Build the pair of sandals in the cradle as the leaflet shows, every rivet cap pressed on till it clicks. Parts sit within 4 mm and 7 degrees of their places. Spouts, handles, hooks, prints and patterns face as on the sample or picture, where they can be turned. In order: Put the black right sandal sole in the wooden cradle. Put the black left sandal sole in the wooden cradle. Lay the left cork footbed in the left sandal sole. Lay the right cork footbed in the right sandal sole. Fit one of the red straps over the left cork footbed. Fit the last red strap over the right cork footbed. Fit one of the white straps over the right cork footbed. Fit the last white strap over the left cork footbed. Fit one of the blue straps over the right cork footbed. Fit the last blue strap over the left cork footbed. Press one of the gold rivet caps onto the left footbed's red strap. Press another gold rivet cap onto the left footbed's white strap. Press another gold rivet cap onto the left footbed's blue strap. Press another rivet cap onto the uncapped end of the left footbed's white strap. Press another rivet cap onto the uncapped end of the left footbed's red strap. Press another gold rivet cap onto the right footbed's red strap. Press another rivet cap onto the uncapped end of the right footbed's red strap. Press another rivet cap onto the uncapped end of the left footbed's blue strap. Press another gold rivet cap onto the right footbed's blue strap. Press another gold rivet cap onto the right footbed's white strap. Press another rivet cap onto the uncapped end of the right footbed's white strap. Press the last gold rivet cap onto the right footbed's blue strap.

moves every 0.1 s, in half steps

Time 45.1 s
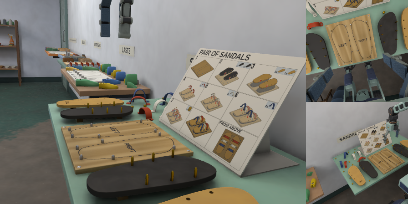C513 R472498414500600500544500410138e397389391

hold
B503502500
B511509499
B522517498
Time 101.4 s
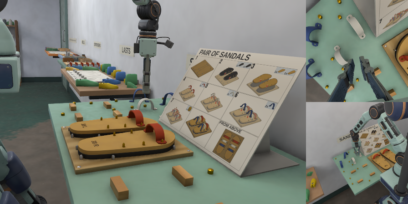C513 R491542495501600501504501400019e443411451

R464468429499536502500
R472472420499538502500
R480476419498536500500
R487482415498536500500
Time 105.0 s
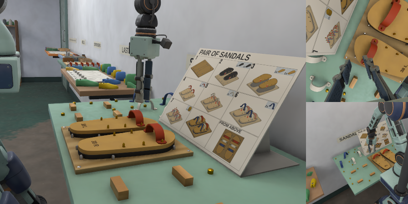C513 R491542456500600499458500409038e440404439

R503508584502464500500
R503506584500464500500
R503506584500464500500e515520525
R502506582502464500500
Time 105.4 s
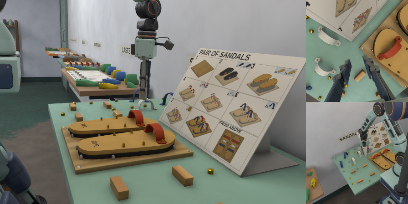C513 R491544475500600499485500401038e443408445

R502506580502466500500
R503506584502466500500
R503508584500466500500
R503508584500464500500
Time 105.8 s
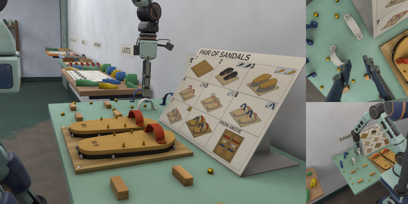C513 R492545496500600500515500401038e446414453

R502506582502464500500
R501504570502470500500
R501504553502478500500
R501502529502488500500
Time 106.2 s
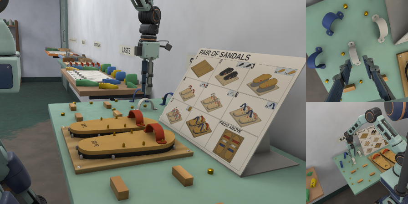C513 R492546511500600500537500407038e448421459

R500502508
hold
R500500500
R500500500500500500500
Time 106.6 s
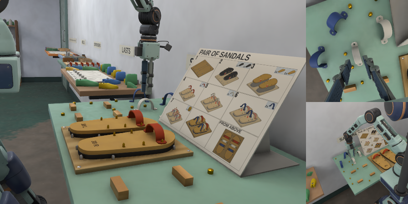C513 R492547512500600501539501408038e448421460

R502512500
R502526500
R502536500
R500536500
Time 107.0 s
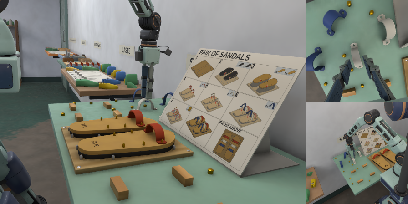C513 R493552512500600501539500408038e450424461

R500530500
R498522500500498500500
R500512500
hold
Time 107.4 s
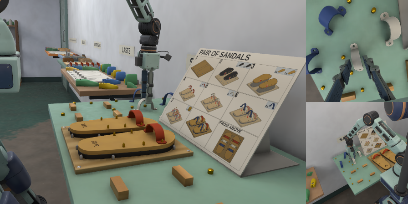C513 R493556512500600501540500408038e451427462

hold
R500500500500500500481
hold
hold
hold
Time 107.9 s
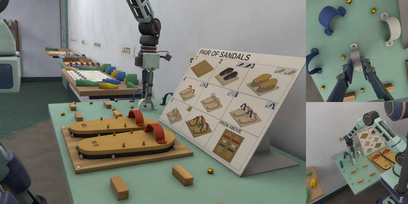C513 R493556512500600501540500408023e451427462

hold
hold
R497498497500502500495
R492486475500512500500
R486472452500522500500
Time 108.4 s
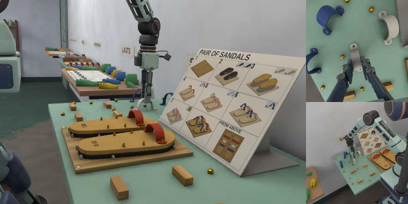C513 R492555510500600500536500407023e450425461

R482462430500528500500
R480458420500534500500
R479458417498536500500
R483462416499536502500
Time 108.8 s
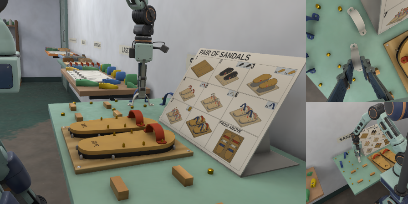C513 R487547493501600501512501401023e443412452

R485466417499536502500
R487470417499536502500
R491472416498536500500
R494476417498536500500
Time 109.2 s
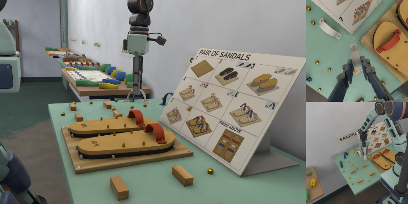C513 R485540475501600501485501401023e436403443

R496480417498536500500
R497482416498536500500
R501484415500536500500
R503486415500536500500
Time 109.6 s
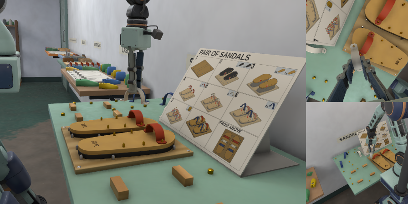C513 R484535456501600501458501409023e431398434

R503490415499536502500
R505492414498536500500
R510496417498536500500
R512498415498536500500
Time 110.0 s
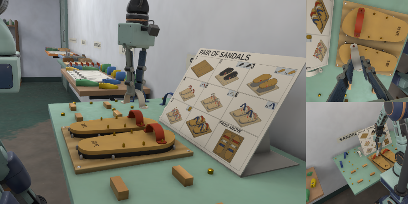C513 R486534437501600500434501425023e430396428

R513500414500536500500
R513504414500536500500
R512514417498536500500
R513526418498534500500
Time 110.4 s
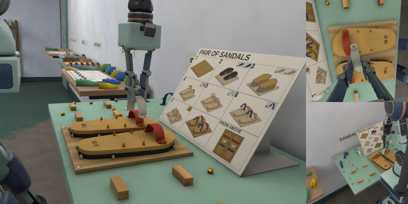C513 R488535418500600500416500446023e433397423

R510540440498526499500
R507548461500516498500
R502534483
R501512496500502500500
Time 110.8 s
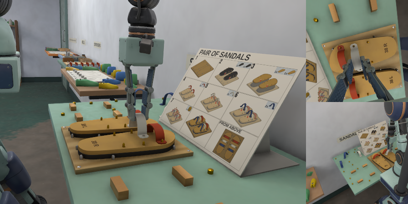C513 R490543408500600500409500458023e441401420

hold
hold
hold
R498504500
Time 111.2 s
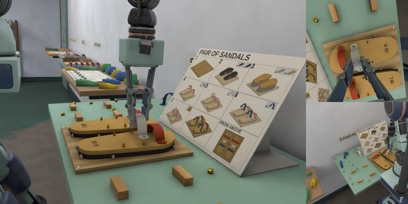C513 R490544408500600500409500458023e441401420

R498508500
R500512500
R500512500
R500510500
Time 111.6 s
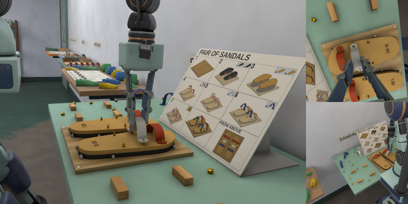C513 R490546408500600500409500458023e443402420

R500510500
R500512500
R500510500
R500506500
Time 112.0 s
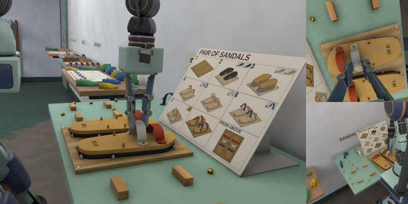C513 R490548408500600500409500458023e445404420

hold
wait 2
R500500500500500500512
hold
hold
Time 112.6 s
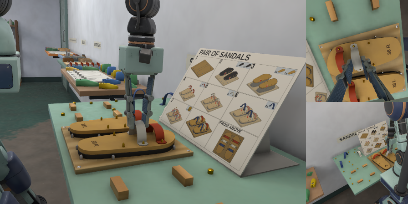C513 R490548408500600500409500458031e445404420

hold
R500488502
R499464504500498500500
R500458523500490498500
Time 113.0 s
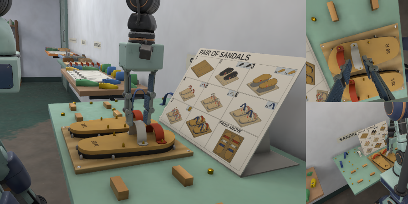C513 R490546409500600500409500458035e442402420

R501470553499476496500
R503488576501468496500
R502498580500466494500
R502502582500464494503
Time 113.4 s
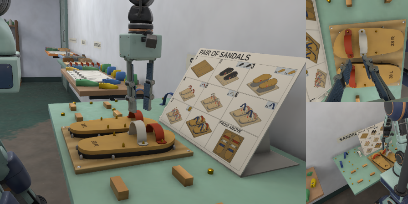C513 R490541423504600501421504439035e437399425

R502504582499464494500
R502506582499464494500
R502506580500466494500
R502506580500466494500e501504520
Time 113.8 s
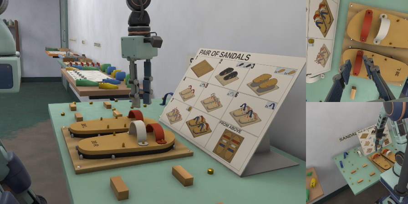C513 R490542441508600501440506420038e436400432

R502506580499464494500
R503506580499464494500
R507504577499466494500
R512504571497466495500
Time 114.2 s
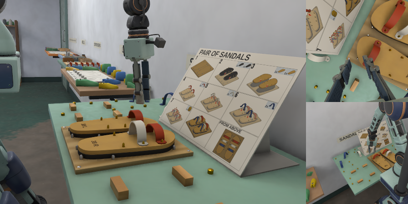C513 R491543459512599502464506407038e436401438

R516506570496464493500
R519506567496466493500
R522504564496466493500
R528504561496466493500
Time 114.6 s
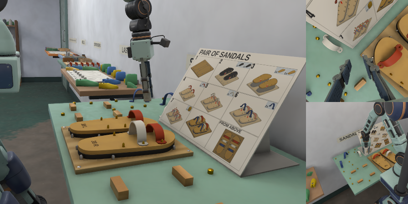C513 R495544474517599502491504401038e438405446

R531506556497464495500
R537506550496466493500
R544506545496466493500
R548506542494466493500
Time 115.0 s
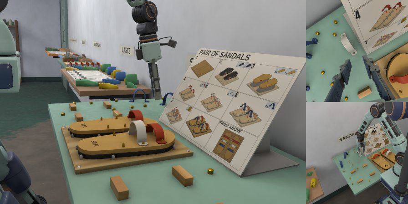C513 R503545486521598504518500402038e442410451

R556506535494466493500
R557504529494468493500
R552504520496474493500
R538502511497482495500
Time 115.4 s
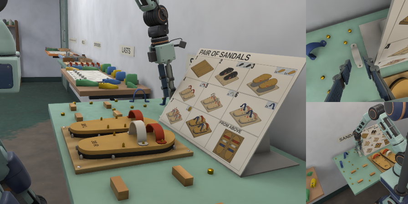C513 R515546492524597504540494409038e448416452

hold
hold
R500500500
hold
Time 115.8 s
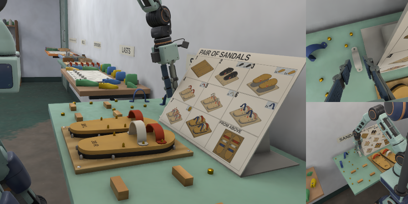C513 R518546493525597504543493410038e449417453

R500508500498500499500
R500520500493500496500
R500530502490500494500
R500536500493500496500
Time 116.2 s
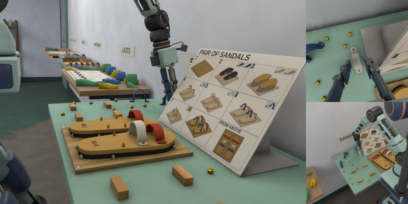C513 R518551493527596500543488410038e449420458

R500532498
R500528498
R500518500
hold
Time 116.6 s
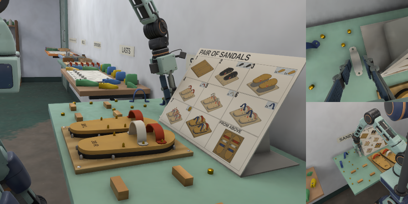C513 R518557493528596499543486411038e450424461

hold
R500498500500500500481
hold
hold
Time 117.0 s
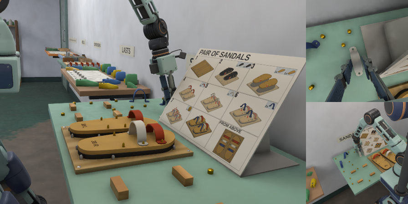C513 R518556493528596499543486411026e450424461

hold
hold
hold
R496498501500498500495
R481482505499490502500
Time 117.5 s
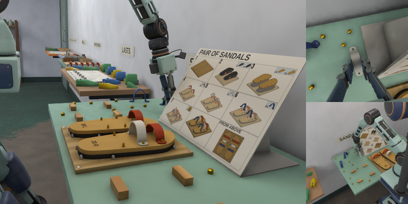C513 R518556493528596499543486411023e449423461

R465462509497480503500
R454452505497472505500
R446452499498466507500
R448454490498464507500
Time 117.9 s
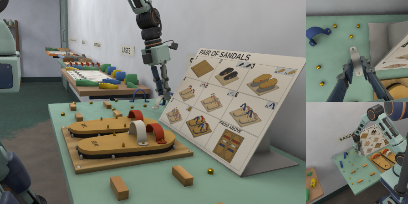C513 R508547494525597503561486422023e445414454

R452460483498462507500
R457466476500462506500
R460472471499464504500
R463476466499464504500
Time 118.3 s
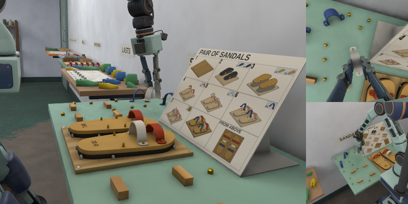C513 R498539489521597508580488442023e441406442

R463480460499464504500
R466482453501464504500
R469486450501464504500
R473490449501464504500
